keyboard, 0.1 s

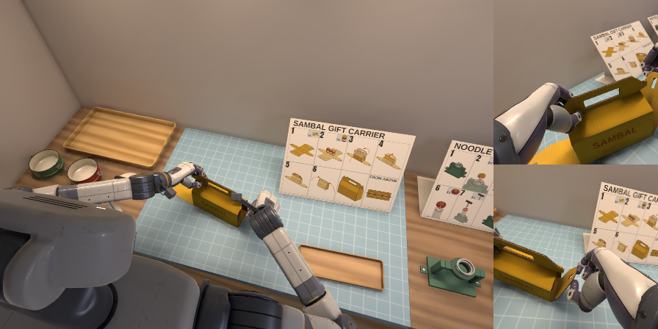R 19 911 509, -36 91 21, 49 0 87, 4, tips 18 33 106, 18 61 108, 6 43 74, -10 40 66, -21 39 59. L -158 909 607, 51 85 8, -45 35 -82, 0, tips 19 -46 121, 24 -59 125, 5 -59 124, -12 -60 121, -27 -62 108. Base. Camera 1836, 0 80 60, 100 0 0

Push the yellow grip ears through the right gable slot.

R> x1 L> f2
